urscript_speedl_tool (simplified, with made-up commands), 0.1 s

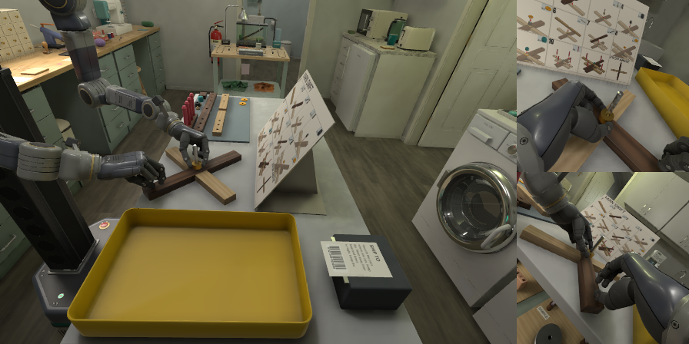R -248 434 532, 45 86 22, 78 -50 38, 10, tips 16 35 124, 24 60 126, 6 60 125, -10 40 66, -21 39 60. L -155 434 630, 20 56 -80, -98 6 -20, 13, tips 15 -27 124, 15 -64 125, 7 -45 63, -10 -43 56, -22 -42 50. Base. Camera 1276, 4 58 81, 100 -6 0

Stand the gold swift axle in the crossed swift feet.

right: speedl(in_tool([0.000, 0.000, 0.000, 0.00, 0.00, 0.00]), a=5)
right: rq_move(204)
right: set_thumb([0.000, 0.000, 0.000])
right: set_index([0.000, 0.000, 0.000])
right: set_middle([0.000, 0.000, 0.000])
right: set_ring([0.000, 0.000, 0.000])
right: set_little([0.000, 0.000, 0.000])
left: speedl(in_tool([-0.009, -0.002, 0.009, 0.00, 0.00, 0.00]), a=5)
left: rq_move(255)
left: set_thumb([0.000, 0.000, 0.000])
left: set_index([0.000, 0.000, 0.000])
left: set_middle([0.000, 0.000, 0.000])
left: set_ring([0.000, 0.000, 0.000])
left: set_little([0.000, 0.000, 0.000])
set_base([0.000, 0.000, 0.00])
